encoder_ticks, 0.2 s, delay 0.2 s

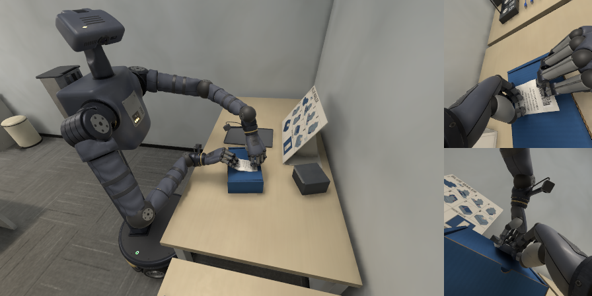R joints 20 23 -68 107 -67 -74 89, 526 -55 105, 84 -8 -53, 53 -7 85, 0, tips 16 40 124, 20 52 126, 5 54 125, -13 51 121, -27 50 109. L joints 75 10 -85 64 83 -59 -22, 604 -46 94, 0 17 -98, -30 94 17, 15, tips 15 -32 124, 21 -60 125, 4 -62 125, -12 -62 122, -27 -65 109. Torso joints 662. Base. Camera 513 -735 721, -5 79 -62, 100 2 -6
2278,2305,1273,3260,1284,1202,3066,0,16,40,124,20,52,126,5,54,125,-13,51,121,-27,50,109,2906,2158,1080,2771,2994,1377,1799,15,15,-32,124,21,-60,125,4,-62,125,-12,-62,122,-27,-65,109,662,0,0,2048

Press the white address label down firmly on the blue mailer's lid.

2279,2305,1275,3267,1288,1201,3058,17,15,28,124,20,65,125,4,64,125,-13,61,121,-27,63,109,2904,2157,1077,2770,2993,1376,1797,17,15,-31,124,22,-66,127,4,-63,125,-12,-62,122,-28,-65,109,662,0,0,2048
